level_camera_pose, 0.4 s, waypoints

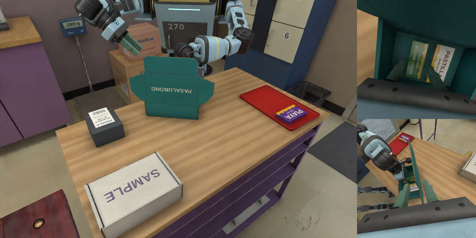R -155 306 792, 71 70 -8, -13 2 -99, 35. L 15 561 860, -3 98 -18, -99 0 13, 59. Base. Camera 624, 0 63 78, 100 0 0
R461577448571570492487502401035 L504640465497598482401500513059 B500500500

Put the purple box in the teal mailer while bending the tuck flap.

R461576448570570491486502401035 L519623465495598481402499522086
